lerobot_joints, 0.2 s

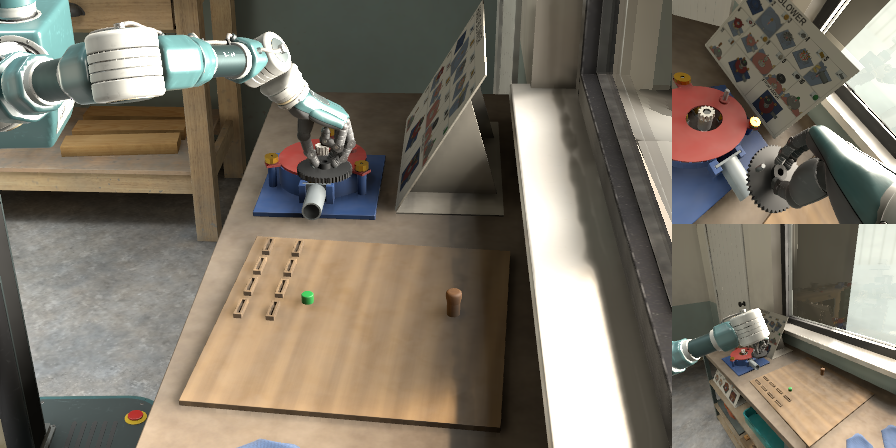R joints 117 40 -120 111 73 -50 63, 558 -64 127, -2 1 -100, 96 29 -2, 16, tips 15 31 124, 24 61 125, 7 62 125, -10 43 56, -22 41 51. Torso joints 600. Base. Camera 620 -1741 906, -2 88 -47, 100 1 -3
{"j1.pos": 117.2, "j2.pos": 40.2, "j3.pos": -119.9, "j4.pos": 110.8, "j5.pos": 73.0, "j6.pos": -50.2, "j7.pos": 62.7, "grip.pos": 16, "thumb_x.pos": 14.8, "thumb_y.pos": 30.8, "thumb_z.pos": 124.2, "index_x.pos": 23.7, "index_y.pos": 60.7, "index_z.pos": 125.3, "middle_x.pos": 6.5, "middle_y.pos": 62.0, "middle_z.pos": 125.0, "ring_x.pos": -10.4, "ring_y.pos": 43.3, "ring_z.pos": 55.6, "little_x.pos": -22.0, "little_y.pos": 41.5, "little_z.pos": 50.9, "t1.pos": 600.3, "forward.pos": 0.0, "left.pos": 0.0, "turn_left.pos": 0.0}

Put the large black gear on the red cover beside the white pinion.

{"j1.pos": 115.9, "j2.pos": 28.0, "j3.pos": -117.3, "j4.pos": 105.6, "j5.pos": 71.3, "j6.pos": -59.0, "j7.pos": 81.1, "grip.pos": 1, "thumb_x.pos": 15.9, "thumb_y.pos": 44.5, "thumb_z.pos": 120.3, "index_x.pos": 22.5, "index_y.pos": 54.6, "index_z.pos": 123.3, "middle_x.pos": 6.2, "middle_y.pos": 55.1, "middle_z.pos": 122.1, "ring_x.pos": -10.7, "ring_y.pos": 42.9, "ring_z.pos": 55.7, "little_x.pos": -21.4, "little_y.pos": 41.5, "little_z.pos": 51.2, "t1.pos": 601.1, "forward.pos": 0.0, "left.pos": 0.1, "turn_left.pos": 0.0}
